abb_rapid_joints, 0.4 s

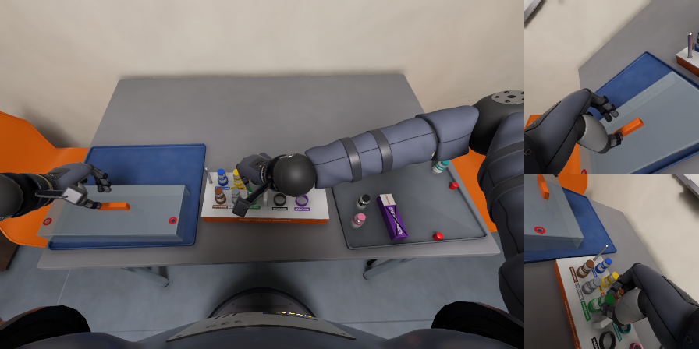R joints 79 26 -109 121 28 -61 76, 418 23 838, 4 2 -100, 78 62 4, 6, tips 17 31 124, 16 60 125, 7 45 63, -10 43 56, -22 42 51. L joints 24 99 -57 132 34 -38 67, 385 379 865, 0 0 -100, -100 0 0, 26, tips 15 -26 124, 24 -67 125, 7 -67 126, -10 -40 66, -21 -39 60. Torso joints 679. Base. Head -1 58. Camera 119 0 1376, 53 -1 -85, -1 -100 0
T_ROB_R: MoveAbsJ [78.8,26.3,-109.0,121.1,28.4,-60.8,76.1], vmax, fine, tool0;
T_ROB_R: g_MoveTo 5.8;
T_ROB_R: Set_thumb [17.5,31.5,123.9];
T_ROB_R: Set_index [16.4,59.8,125.4];
T_ROB_R: Set_middle [6.8,44.6,62.6];
T_ROB_R: Set_ring [-10.3,43.2,55.9];
T_ROB_R: Set_little [-22.1,42.0,50.5];
T_ROB_L: MoveAbsJ [24.3,99.2,-56.9,132.4,33.9,-37.8,67.3], vmax, fine, tool0;
T_ROB_L: g_MoveTo 25.9;
T_ROB_L: Set_thumb [15.2,-26.1,124.5];
T_ROB_L: Set_index [24.1,-66.8,125.4];
T_ROB_L: Set_middle [6.9,-67.1,125.5];
T_ROB_L: Set_ring [-9.8,-40.0,65.6];
T_ROB_L: Set_little [-21.4,-38.8,59.5];
Set_torso [678.9];
Set_base [0.0,0.0,0.0];
Set_head [-0.5,57.8];

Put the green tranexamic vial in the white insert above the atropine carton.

T_ROB_R: MoveAbsJ [76.6,25.9,-109.8,119.7,25.6,-60.6,76.3], vmax, fine, tool0;
T_ROB_R: g_MoveTo 0.0;
T_ROB_R: Set_thumb [18.2,41.2,121.0];
T_ROB_R: Set_index [17.8,49.2,122.1];
T_ROB_R: Set_middle [6.8,44.1,63.3];
T_ROB_R: Set_ring [-10.4,43.5,55.9];
T_ROB_R: Set_little [-21.6,41.5,50.7];
T_ROB_L: Set_thumb [15.4,-25.5,124.5];
T_ROB_L: Set_index [24.1,-66.9,125.4];
T_ROB_L: Set_middle [6.8,-66.8,125.6];
T_ROB_L: Set_ring [-9.8,-40.1,65.8];
T_ROB_L: Set_little [-21.2,-38.8,59.5];
Set_head [-0.6,57.7];
